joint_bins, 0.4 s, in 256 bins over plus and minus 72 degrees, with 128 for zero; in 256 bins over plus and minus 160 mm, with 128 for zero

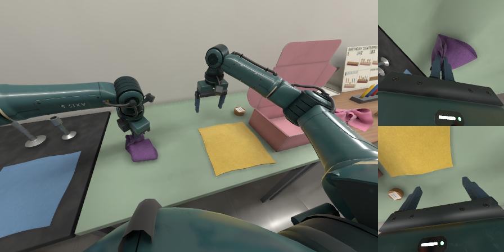R joints 79 40 -64 84 76 -105 40, 541 -239 926, 8 -1 -100, -1 100 -1, 100. L joints 101 22 -102 99 -99 88 21, 490 80 892, 26 18 -95, -79 -53 -32, 5. Torso joints 304. Base. Head -16 42. Camera 110 -23 1239, 72 -20 -67, -27 -96 0

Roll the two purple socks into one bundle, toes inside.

128 128 128 128 128 128 128 231 126 113 117 142 110 135 158 60 128 128 128 128 128 128
